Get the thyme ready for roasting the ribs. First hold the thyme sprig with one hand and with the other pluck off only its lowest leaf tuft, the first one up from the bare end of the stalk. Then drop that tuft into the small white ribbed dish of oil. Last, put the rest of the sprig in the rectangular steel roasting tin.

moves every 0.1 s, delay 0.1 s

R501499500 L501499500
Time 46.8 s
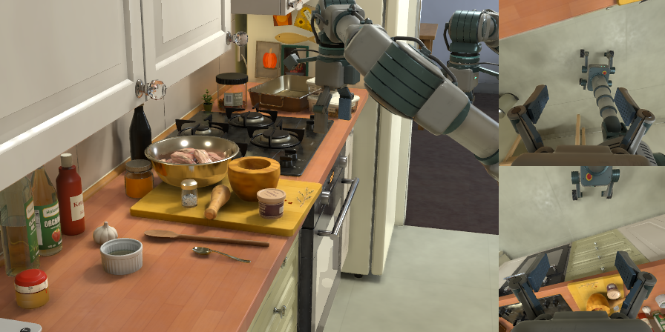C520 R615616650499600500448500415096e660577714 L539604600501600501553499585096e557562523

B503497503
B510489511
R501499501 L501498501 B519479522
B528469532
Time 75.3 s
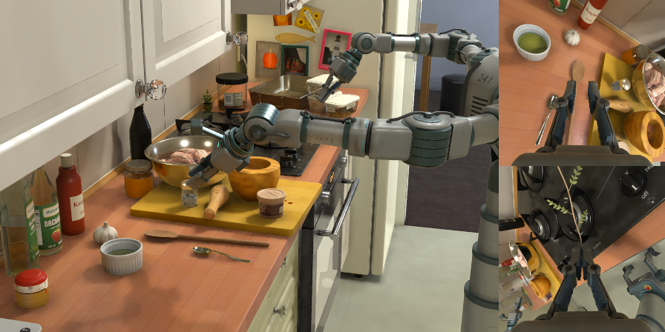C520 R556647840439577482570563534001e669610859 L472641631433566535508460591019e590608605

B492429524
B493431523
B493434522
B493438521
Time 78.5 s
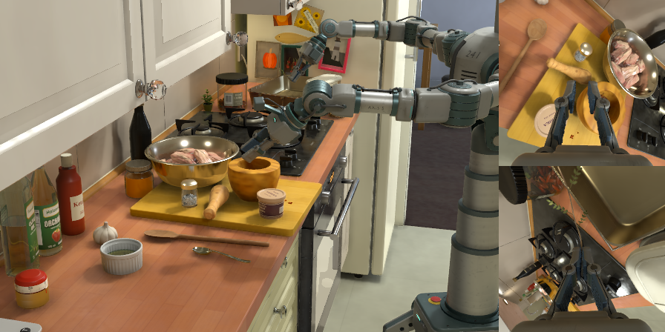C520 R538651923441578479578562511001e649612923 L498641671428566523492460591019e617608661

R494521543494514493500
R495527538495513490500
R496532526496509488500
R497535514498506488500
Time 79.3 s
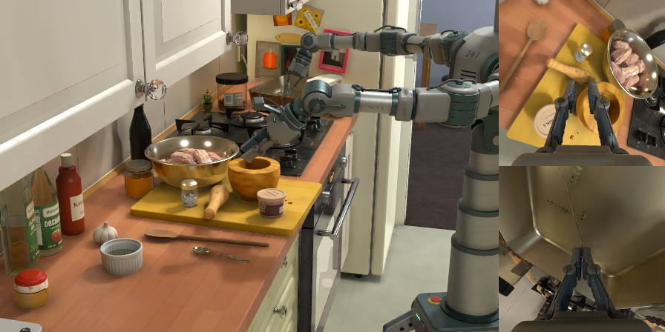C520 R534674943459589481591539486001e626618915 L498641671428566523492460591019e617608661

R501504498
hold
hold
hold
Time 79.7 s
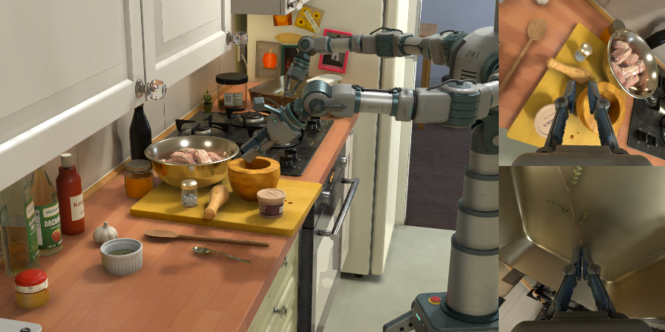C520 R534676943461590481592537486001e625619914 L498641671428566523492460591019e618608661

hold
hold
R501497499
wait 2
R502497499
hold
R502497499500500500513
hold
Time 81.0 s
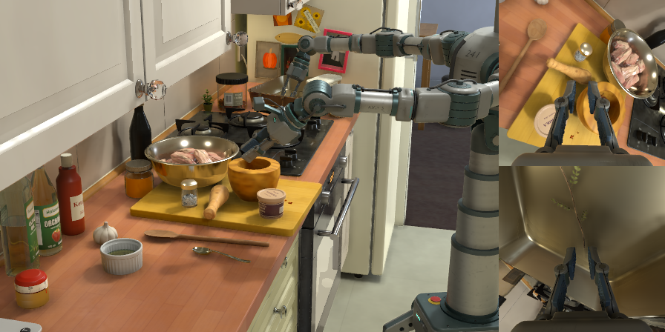C520 R534676943461590481592537486019e625619914 L498641671428566523492460591019e618608661

R502487499501500504500
R503478499501500507500
R503471497501499509500
R505464490502497511500
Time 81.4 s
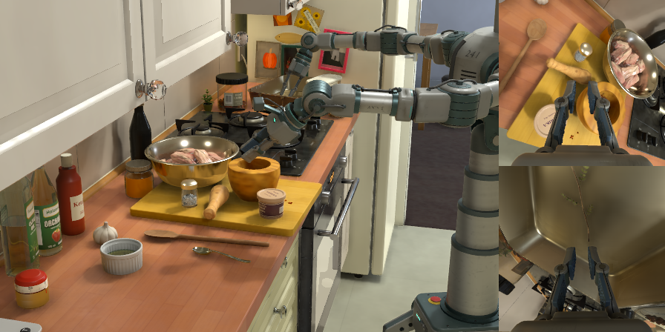C520 R534668943453586482588545487019e632616918 L498641671428566523492460591019e618608661

R506461480503494513500
R507464470505491512500
R507471463506488509500
R506477463505488506500
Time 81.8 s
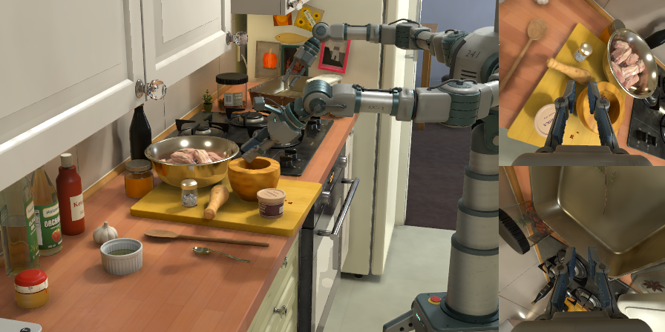C520 R537654932442579482580559501019e646612923 L498641671428566523492460591019e618608661

R505483468504490505500
R504488477503493503500
R503492486502495502500
R502495493
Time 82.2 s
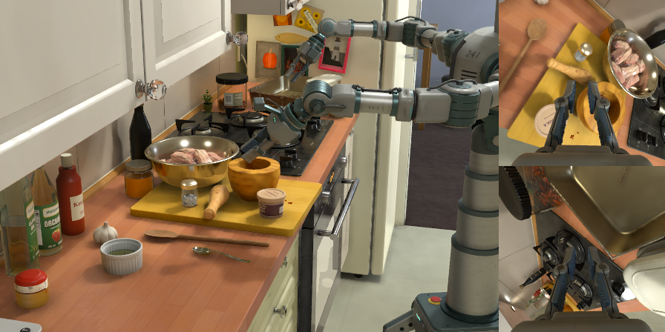C520 R538649922440577480577563513019e650611924 L498641671428566523492460591019e617608661

hold
hold
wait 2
R501498498
hold
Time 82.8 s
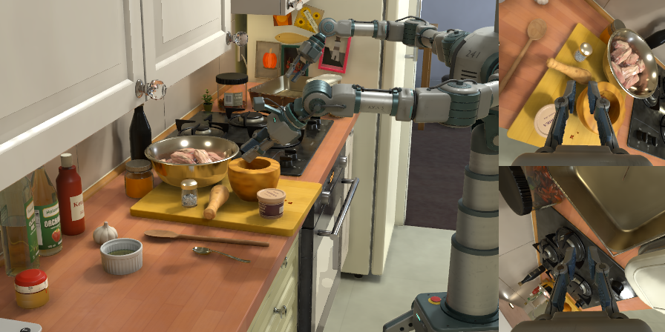C520 R538649921440577479576563513019e650611924 L498641671428566523492460591019e617608661

hold
hold
hold
hold
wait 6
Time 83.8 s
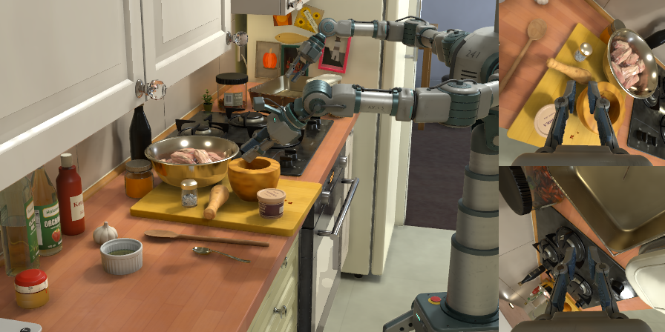C520 R538649921440577479576563513019e650611924 L498641671428566523492460591019e617608661

done
